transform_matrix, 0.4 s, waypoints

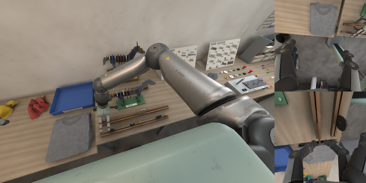R 423 138 119, -11 23 -97, -99 -2 11, 18, tips 0 -19 145, 23 102 129, 0 17 147, -23 101 131. L 340 446 460, 0 0 -100, 0 -100 0, 126, tips 0 76 145, 23 -74 147, 0 -74 147, -23 -74 147. Base. Head -16 53. Camera 125 -18 755, 57 -17 -80, -28 -96 0
right matrix: -0.007 -0.994 -0.109 0.423 -0.973 -0.019 0.231 0.138 -0.232 0.108 -0.967 0.119; gripper: 0.018; thumb: 0.000 -0.019 0.145; index: 0.023 0.102 0.129; middle: 0.000 0.017 0.147; ring: -0.023 0.101 0.131
left matrix: 1.000 0.000 -0.003 0.340 0.000 -1.000 -0.002 0.446 -0.003 0.002 -1.000 0.460; gripper: 0.126; thumb: 0.000 0.076 0.145; index: 0.023 -0.074 0.147; middle: 0.000 -0.074 0.147; ring: -0.023 -0.074 0.147
base: 0.000 0.000 0.000
head: -0.281 0.931

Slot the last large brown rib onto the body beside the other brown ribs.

right matrix: -0.009 -0.992 -0.125 0.422 -0.972 -0.020 0.232 0.136 -0.233 0.123 -0.965 0.102; gripper: 0.005; thumb: 0.000 -0.013 0.145; index: 0.023 0.102 0.130; middle: 0.000 0.008 0.147; ring: -0.023 0.103 0.128
head: -0.279 0.930
